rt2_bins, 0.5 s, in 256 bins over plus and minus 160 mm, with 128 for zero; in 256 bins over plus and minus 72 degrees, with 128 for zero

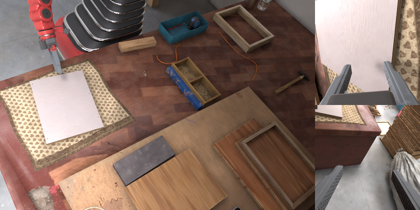R 455 -46 199, 49 68 -55, 87 -40 28, 80. L 413 385 72, 7 67 -74, -2 -74 -67, 53. Camera 624 1158 1042, -43 -36 -83, -81 55 19

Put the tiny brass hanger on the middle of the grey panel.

0 128 128 128 128 128 128 0 78 195 137 110 120 158 138
